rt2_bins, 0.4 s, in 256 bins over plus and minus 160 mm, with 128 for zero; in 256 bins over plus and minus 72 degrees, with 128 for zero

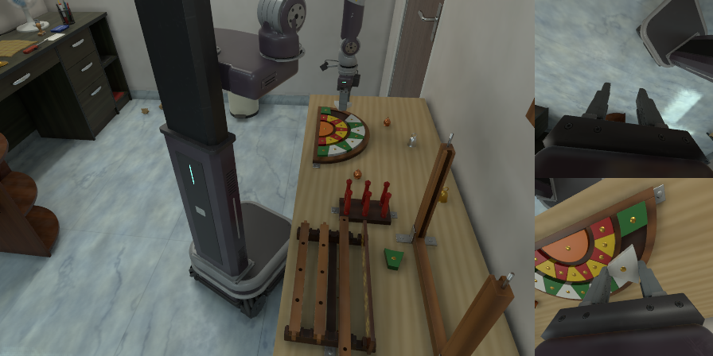R 361 -258 82, 0 -1 -100, 96 29 0, 48. L 151 384 151, 0 0 -100, -76 -65 0, 47. Base. Camera -761 -763 745, 60 48 -65, 59 -80 -4

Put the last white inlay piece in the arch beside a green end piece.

0 137 150 109 128 128 106 138 128 128 128 128 128 128 128 128 128 128
